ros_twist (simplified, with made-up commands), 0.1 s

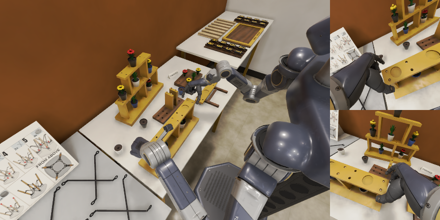R 459 -106 187, 1 42 -91, 100 -4 0, 52, tips 15 1 124, 15 92 126, 6 43 74, -10 41 65, -22 39 59. L 470 279 187, -1 -26 -97, -100 3 0, 55, tips 15 1 125, 15 -94 125, 7 -44 74, -10 -40 66, -22 -39 59. Base. Camera 202 530 846, 37 -55 -74, -84 -54 -2

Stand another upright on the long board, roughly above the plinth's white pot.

right_twist: {linear: {x: -0.001, y: -0.103, z: 0.097}, angular: {x: -0.21, y: -0.02, z: 0.08}}
right_gripper: {position: 0.052}
right_thumb: {thumb_x: 0.000, thumb_y: 0.000, thumb_z: 0.000}
right_index: {index_x: 0.000, index_y: 0.000, index_z: 0.000}
right_middle: {middle_x: 0.000, middle_y: 0.000, middle_z: 0.000}
right_ring: {ring_x: 0.000, ring_y: -0.010, ring_z: 0.008}
right_little: {little_x: 0.000, little_y: 0.000, little_z: 0.000}
left_twist: {linear: {x: 0.030, y: -0.104, z: 0.099}, angular: {x: 0.07, y: -0.02, z: -0.09}}
left_gripper: {position: 0.055}
left_thumb: {thumb_x: 0.000, thumb_y: 0.000, thumb_z: 0.000}
left_index: {index_x: 0.000, index_y: 0.000, index_z: 0.000}
left_middle: {middle_x: 0.000, middle_y: 0.000, middle_z: 0.000}
left_ring: {ring_x: 0.000, ring_y: 0.000, ring_z: 0.000}
left_little: {little_x: 0.000, little_y: 0.000, little_z: 0.000}
cmd_vel: {linear: {x: 0.000, y: 0.000}, angular: {z: 0.00}}
